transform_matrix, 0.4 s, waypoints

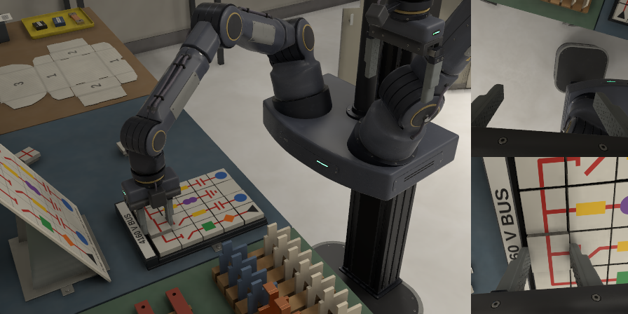R 617 3 43, 0 0 -100, -99 17 0, 47. L 282 322 395, 0 0 -100, 0 -100 0, 110. Base. Camera 1010 849 850, -48 -66 -57, -80 60 -4
right matrix: -0.167 -0.986 0.001 0.617 -0.986 0.167 0.003 0.003 -0.003 0.000 -1.000 0.043; gripper: 0.047
left matrix: 1.000 0.000 -0.002 0.282 0.000 -1.000 -0.001 0.322 -0.002 0.001 -1.000 0.395; gripper: 0.110
base: 0.000 0.000 0.000

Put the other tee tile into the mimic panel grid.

right matrix: -0.156 -0.988 -0.005 0.617 -0.988 0.156 0.002 0.003 -0.001 0.006 -1.000 0.043; gripper: 0.062
left matrix: 1.000 0.000 -0.001 0.282 0.000 -1.000 0.000 0.322 -0.001 0.000 -1.000 0.395
